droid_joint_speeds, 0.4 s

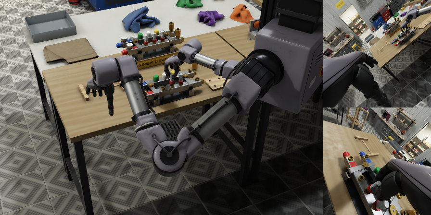R joints 32 -1 60 -1 -55 1, 663 -259 137, 1 0 -100, 100 0 1, 8, tips 15 36 124, 21 59 125, 5 59 125, -12 43 56, -28 40 51. L joints 23 63 119 80 -86 -3, 480 400 458, 0 0 -100, -82 57 0, 96, tips 15 12 123, 26 -105 124, 5 -106 125, -16 -106 122, -40 -102 103. Torso joints 704. Base. Camera -357 1229 1335, 47 -64 -61, -81 -59 -1

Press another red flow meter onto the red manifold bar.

[-0.01, 0.01, 0.01, 0.01, 0.02, -0.01, 1.00, 0.000, 0.000, 0.000, 0.000, 0.000, 0.000, 0.000, 0.000, 0.000, 0.000, 0.000, 0.000, 0.000, 0.000, 0.000, 0.00, 0.00, 0.00, 0.00, 0.00, 0.00, 0.00, 0.000, 0.000, 0.000, 0.000, 0.000, 0.000, 0.000, 0.000, 0.000, 0.000, 0.000, 0.000, 0.000, 0.000, 0.000, 0.000, 0.000, 0.000, 0.000]
